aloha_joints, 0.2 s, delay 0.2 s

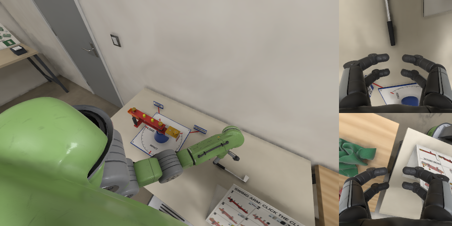R joints 72 -3 87 13 139 120 -41, 227 -645 195, 0 0 -100, -31 95 0, 28, tips 18 -22 130, 18 22 130, -18 22 130, -18 -22 130. L joints -36 -3 56 44 41 -120 63, 448 -70 103, -1 1 -100, -97 25 1, 24, tips 18 20 130, 18 -20 131, -18 -20 131, -18 20 131. Torso joints 808. Base. Camera 97 35 847, 52 31 -79, 51 -86 0
[-0.631, -0.046, 0.977, 0.759, 0.713, -2.102, 1.098, 0.19, 0.018, 0.020, 0.130, 0.018, -0.020, 0.131, -0.018, -0.020, 0.131, -0.018, 0.020, 0.131, 1.256, -0.057, 1.525, 0.229, 2.430, 2.094, -0.718, 0.22, 0.018, -0.022, 0.130, 0.018, 0.022, 0.130, -0.018, 0.022, 0.130, -0.018, -0.022, 0.130, 0.808, 0.000, 0.000, 0.000]

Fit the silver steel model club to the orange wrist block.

[-0.781, 0.224, 0.752, 0.573, 0.598, -1.872, 1.229, 0.19, 0.018, 0.020, 0.130, 0.018, -0.020, 0.131, -0.018, -0.020, 0.131, -0.018, 0.020, 0.130, 1.257, -0.059, 1.527, 0.229, 2.430, 2.096, -0.720, 0.23, 0.018, -0.022, 0.130, 0.018, 0.023, 0.131, -0.018, 0.022, 0.131, -0.018, -0.022, 0.131, 0.808, 0.000, 0.000, 0.000]
